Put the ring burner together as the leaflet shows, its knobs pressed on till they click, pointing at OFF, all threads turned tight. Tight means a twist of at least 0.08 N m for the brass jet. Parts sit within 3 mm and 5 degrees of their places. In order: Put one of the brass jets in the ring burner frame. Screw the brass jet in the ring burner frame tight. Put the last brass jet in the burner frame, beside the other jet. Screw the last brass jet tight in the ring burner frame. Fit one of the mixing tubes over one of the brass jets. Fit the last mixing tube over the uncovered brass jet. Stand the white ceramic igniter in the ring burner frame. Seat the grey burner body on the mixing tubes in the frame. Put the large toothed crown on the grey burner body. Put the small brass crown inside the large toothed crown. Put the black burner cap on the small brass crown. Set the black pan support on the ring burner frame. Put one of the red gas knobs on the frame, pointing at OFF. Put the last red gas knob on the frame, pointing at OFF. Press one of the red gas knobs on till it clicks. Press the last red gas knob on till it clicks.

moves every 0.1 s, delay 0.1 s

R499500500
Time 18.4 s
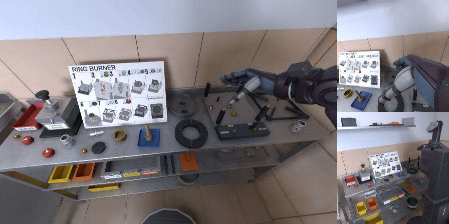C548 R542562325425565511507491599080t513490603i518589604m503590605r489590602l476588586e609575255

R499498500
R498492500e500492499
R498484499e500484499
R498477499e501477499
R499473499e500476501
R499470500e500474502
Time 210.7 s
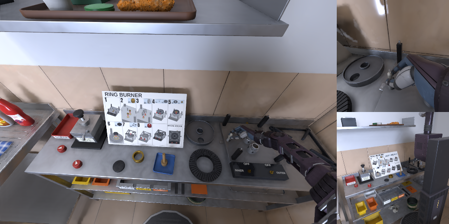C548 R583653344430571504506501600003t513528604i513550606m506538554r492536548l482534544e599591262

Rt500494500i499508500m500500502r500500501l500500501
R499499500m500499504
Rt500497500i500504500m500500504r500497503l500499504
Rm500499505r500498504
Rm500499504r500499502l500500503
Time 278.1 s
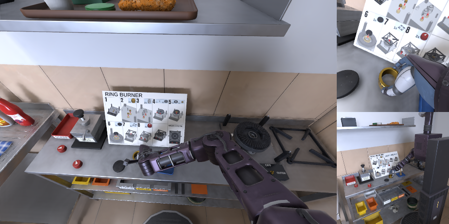C548 R461665321459591503506500600034t513507605i513571605m505537558r492534552l483533547e538596297

Rr500500498l500500498
R500492500
R502478500m500500498r500500498l500500498
R509464501500502500500e514479512
R521455502500504500500e523473513
R531451504500506500500m500501498r500501498l500501499e531470512
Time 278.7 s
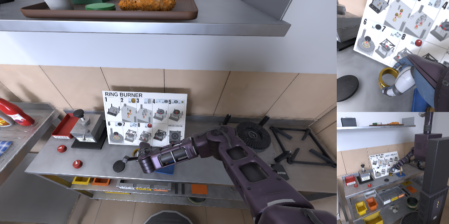C548 R462658322459591503507500600034t512507604i513571605m505537554r492534549l482533544e541592299

R537450504500507500500e536470509
R539451504500508500500e536470506
R539452505500508499500e534464505
R539452505500508499500e533461503
R538453505500508500500t502521497r499501500l500501500e534463499
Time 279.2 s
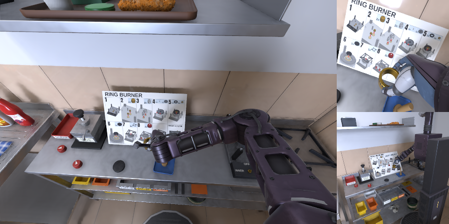C548 R480634324460591508519500598035t512507604i513571605m505538552r492535547l482534543e557578303

R541455505500508500500e537466494
R545458506500508500500e540467489
R549466506500508500500e543472483
R553474506500509500500e546477477
R557483507500509499500
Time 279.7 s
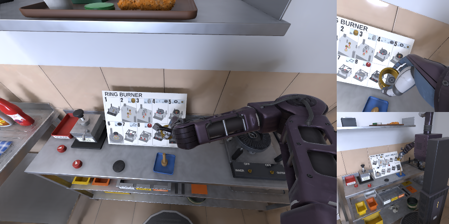C548 R501615327461591514532500595035t513507604i513571605m505538552r491536547l482535543e575562300

R559491507500508499500
R559496507499508500500
R559498507500508500500e542493459
R559499507500508500500e537492458
R559499508500508499500
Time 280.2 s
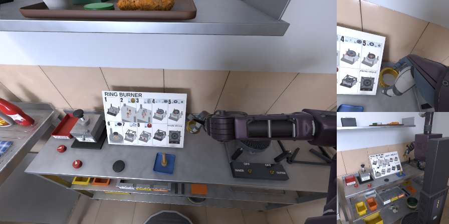C548 R526611330463591518543500590035t513507604i513571605m505538552r491536547l482535543e596557283

R560500508500508499500
R560499508500508499500
R559500507500508500500
R558503507500508500500t503520498r500501499
R558508507500508500500
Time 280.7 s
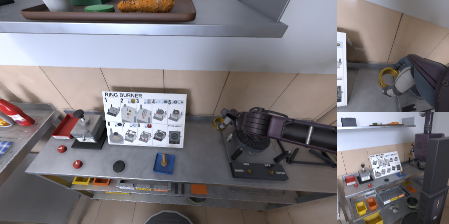C548 R558612335466591522555500583035t513507604i513571605m505538552r491536547l482535543e609556264

R557514508500508499500
R555520507500508499500
R553525507501508499500e504504488
R550529506501508500500e502504493
R550532506500508500500e500505499
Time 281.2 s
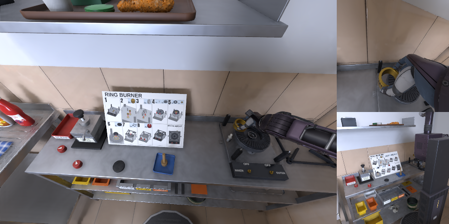C548 R584621338469591527565500576035t514507605i513571605m505538552r491536547l482535543e613558253

R548533506500508500500
R547533506500508499500t500521497i501480497
R540531505500507499500
R528528503500505499500
R514520501
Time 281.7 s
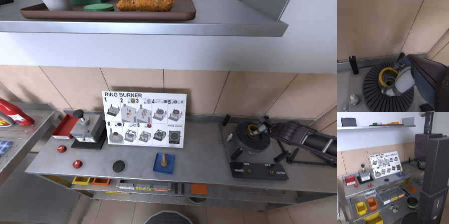C548 R605635341472591530574500568035t514507605i512571605m505538552r491536547l482535543e612562255

R505510500
R500502499500501500500
hold
hold
hold
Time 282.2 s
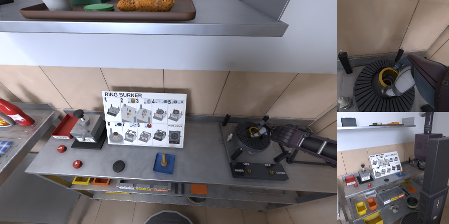C548 R609641341473591530575500566035t513507605i512571605m505538552r491536547l482535543e611564257

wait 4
R498497500
hold
hold
hold
R499504499501500500500
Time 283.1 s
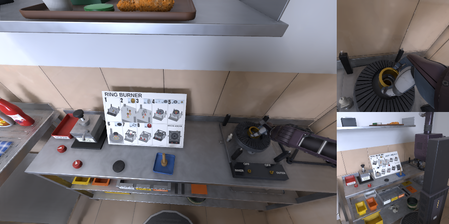C548 R609641342473591530575500566035t513507605i512571605m505538552r491536547l482535543e611564257

R499509499t499521498
R498512499
R499509499
R499506499
Rt502521497
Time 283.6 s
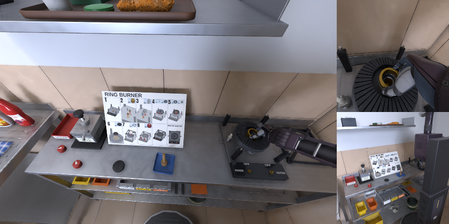C548 R609645341473591531575500566035t511507605i512571605m505538552r491536547l482535543e610566258

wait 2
Rt502516499i502485499
Rt500505500i500495500
Rt500499500i500501500
Rt499497500i499503500
Rt500496500i500503500
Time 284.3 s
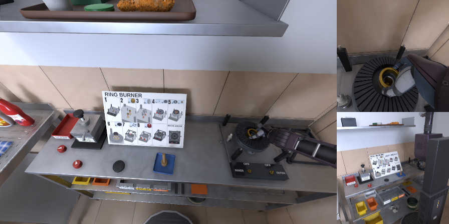C548 R609645341473591531575500566038t512505605i512573605m505538552r491536547l482535543e610566258

Rt500497500
Rt500498500
Ri500501500
R499498500
Rt499498500
R499497500
R499493499t500499500i500501500r500500501
R499487499
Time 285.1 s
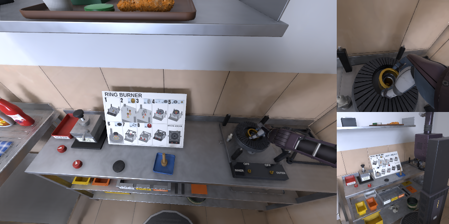C548 R609645342473591531575500566041t511503605i512576605m505538552r491536547l482535543e610566258

R499484499m500499502l500500501
R498485499t501501500m500499505r500500501l501498504
R498491499m500500506r500498504l500499503
Rm500500505r500499503l501498504
R499499500i500499500m500500505r500498505l500499503
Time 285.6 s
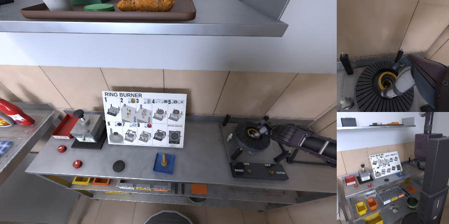C548 R609639342473591531575500566041t512503605i512577605m505537557r491536549l482534546e611564256

Rm500499504r500499504l501499503
Rr500499503
Rr500500502
hold
hold
R485496497500497500500
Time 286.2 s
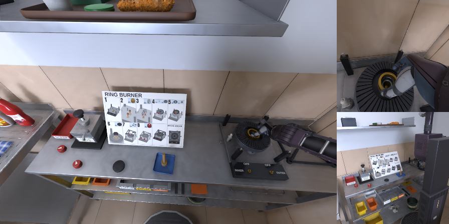C548 R609639342473591531575500566040t512503605i512576605m505536562r491534555l482533550e611564256

R470493494500494499500t500499500i500501500e502495496
R453490491500490499500e502494496
R444488489500488499500e501494499
R439487489500487500500t500499500
R437487488499486500500i500501500
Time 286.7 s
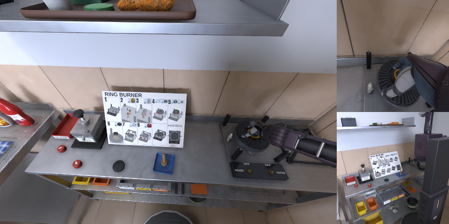C548 R591635338471592527566499575041t512502605i512577605m505536562r491534555l482533550e612562255

R437488489499486500500
R437490488499486500500t500499500
R436493488500486500500
R436495488500487500500e490504523
R436497489500487500500e487504528
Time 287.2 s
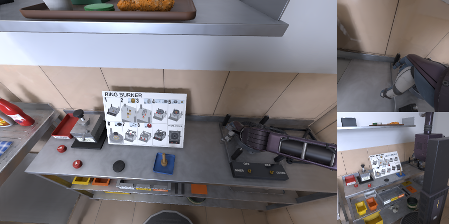C548 R562631333466592520548499588043t512501605i512577605m505536562r491534555l482533550e610562260

R436498489500487500500t500499500i500501500e484505531
R436499488499486500500e480507533
R436500488499486500500e477509534
R437500488500486499500e473508536
R437499488500487499500t500499500i500501500
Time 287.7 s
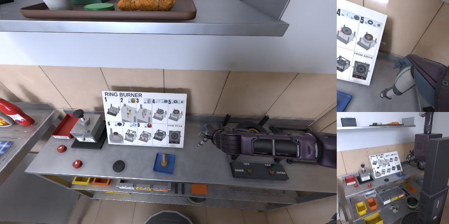C548 R532630327463592511528500596044t512500605i512578605m505536562r491534555l482533550e602565275

R436499488500487499500
R436500488499487500500e461509535
R437501488500487500500e457509533
R437500489500487500500i501501500e454507531
R436502488500486500500e452510527
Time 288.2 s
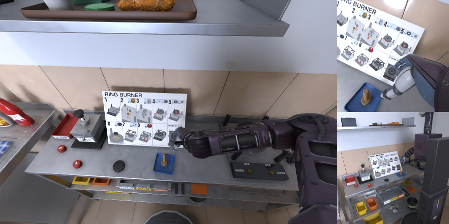C548 R506630323462593504509500600046t512499605i512579605m505536562r491534555l482533550e585570292

R436505488500486499500t500499500i500501500e449510524
R437512488500486499500i500501500e448513519
R438517488500486500500e448516514
R441523488500486500500e449518509
R443527488500487500500t501499500i500501500e450518505
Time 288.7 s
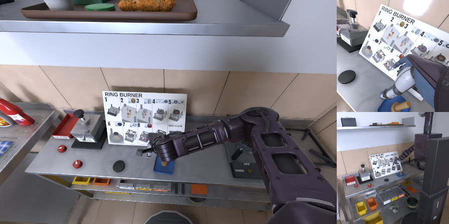C548 R474635317464593494484500599048t512498605i513580605m505536562r491534555l482533550e561575303

R444529489500487500500e450518501
R445531490500487500500e450519497
R446531490501487500500e453524491
R448531490501488499500e458533483
R459529492500490500500e468536479
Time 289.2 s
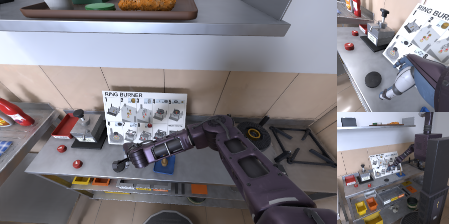C548 R448649312466593487463500593049t513497605i513582605m505536562r491534555l482533550e537584303

R472526494500493500500e478531480
R487516497e490518488
R496507499e497509494
Re500502499
hold
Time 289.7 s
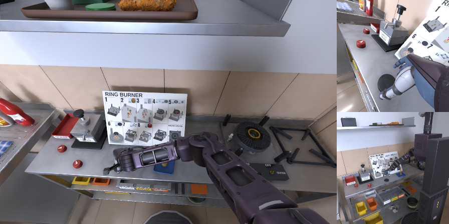C548 R438658310468593484456500590049t513497605i513582605m505536562r491534555l482533550e527596296

hold
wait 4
R501501499
hold
hold
hold
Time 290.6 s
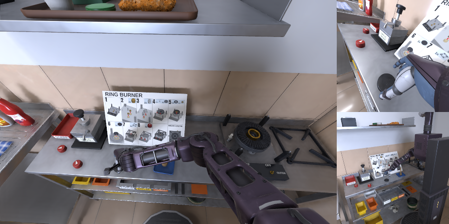C548 R438658310468593484456500590049t513497605i513582605m505536562r491534555l482533550e528596296

R500509500e500510494
R500518500e500518487
R500524500500499500500e500524483
R500521499e499521483
R500514499e499514489
R500506499
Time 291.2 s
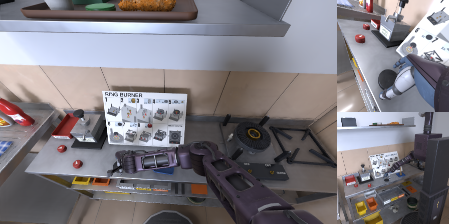C548 R438665310468593484455500589049t513497605i513582605m505536562r491534555l482533550e527603291

hold
Rt500505500i500494500
hold
Ri500495500
Rt500504500i500494500
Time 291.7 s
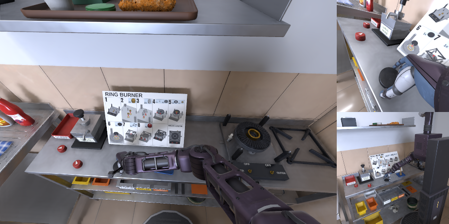C548 R438667310468593484455500589043t513501605i513577605m505536562r491534555l482533550e527605290

Rt500504500i500494500
Ri500494500
Rt500503500i500501500
Rt499501500i500497500
Rt500509500i501489500m500500499r500500499l500500499
Rt501517499i502481498m500500497r500500497l500500498
Rt501520498i501480497l501500498
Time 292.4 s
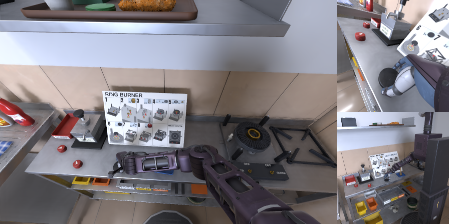C548 R438667310468593484455500589035t513506605i513570605m505536561r491534555l482533549e527604290

Rt501521498i501480497m500500497l501500498
Rm500500497r500500498l501501498
Ri502480497r500500498
Rm500500497r500500498l500500498
hold
R501492500m500500498r500500498l500500498e503501500
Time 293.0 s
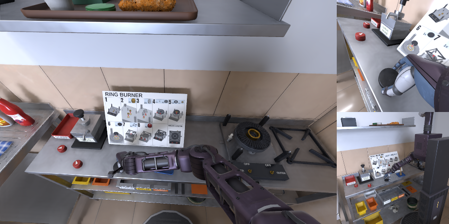C548 R438667310468593484455500589034t513506605i512569605m505536556r492534551l483533546e527604290

R502477500500501500500e508498504
R509461503500504500500m500501498r500501498e517490511
R521451506500507500500e526484516
R533448509500511500500e534481517
R539447510500512500500
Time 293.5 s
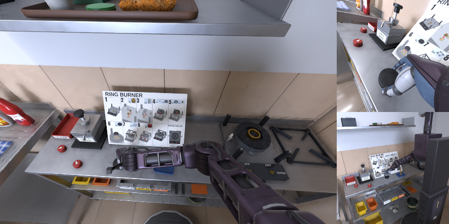C548 R442655311467593485459500591034t512506605i512569605m505537553r492534548l482533544e533602293

R542451511500513500500
R546457512500514500500
R551466514500514500500e542484504
R556476515500514499500e546485499
R560485517500514499500e549487494
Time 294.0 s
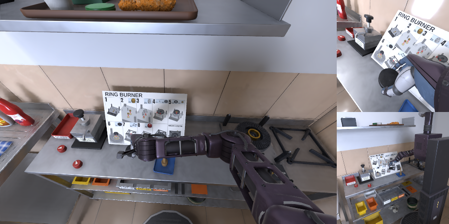C548 R460635316465593492477500597035t512506605i512569605m505537553r492534548l482533544e551594297

R562492517500514500500e550490488
R562498517500513500500t503521497r500501499l500501499e550491484
R561501517500513500500e547492480
R560505517500513500500e544492477
R560508516500513500500e541493475
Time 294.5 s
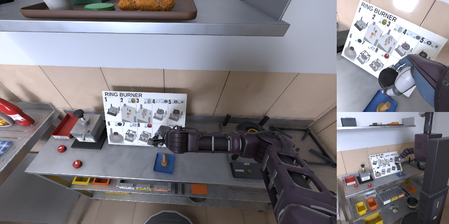C548 R491630325464593501501500600034t513506605i512569605m505537553r492535548l482534543e574589291

R558513516500513499500e536494475
R556518515500513499500
R548519513500511499500t500521498r500501499l500501500
R538517510500509500500
R524511506500506500500
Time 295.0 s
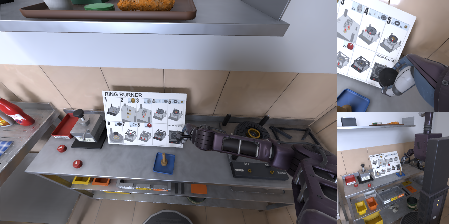C548 R516636332465593507520500598034t514506604i512569605m505537553r492535547l482534543e590587279

R511505503
hold
hold
hold
hold
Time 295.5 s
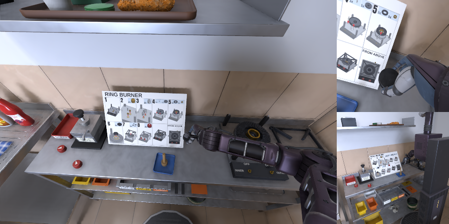C548 R525640335465593509527500596034t512506605i512569605m505537553r492536547l482535543e593587276

hold
R498498499
hold
R498498499
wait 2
B500497500
B500489500
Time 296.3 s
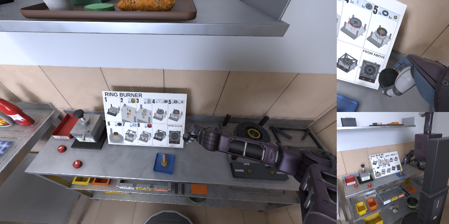C548 R524640335465593509527500596034t512506605i512569605m505537553r492536547l482535543e592587276

B500476500
B500464499
B500454499
B500447499
B500444499
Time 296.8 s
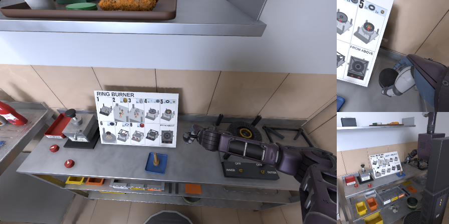C548 R525640335466593509527500596034t512506605i512569605m505537553r492536547l482535543e594587276

B500445499
B500448499
B500454499
B500463499
B500474500
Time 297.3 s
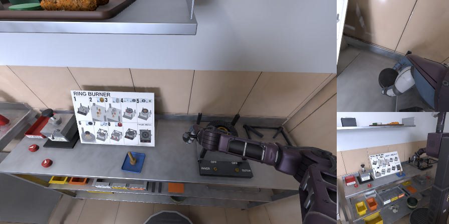C548 R524640335465593509527500596034t512506605i512569605m505537553r492536547l482535543e592588276

B500487500
hold
hold
hold
hold
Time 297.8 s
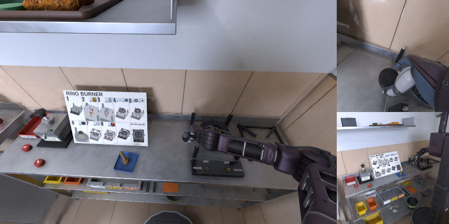C548 R524640335465593509527500596034t512506605i512569605m505537553r492536547l482535543e592588277

Rt503521498
hold
hold
hold
hold
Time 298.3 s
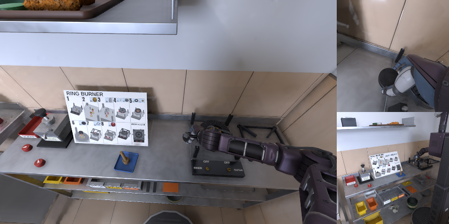C548 R524640335465593509527500596034t514506605i512569605m505537553r492536547l482535543e592587276

hold
R511495502500503500500
R523491506500506500500
R537489510500509500500t500521498
R544490512500511500500
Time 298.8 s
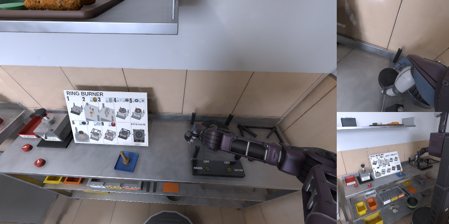C548 R527639335466593510529500596034t514506605i512569605m505537553r492536547l482535543e594586275

R549493514500512499500
R550495514501513499500e516485486
R549496514501513499500
R546498512500512500500
R535503509500509500500
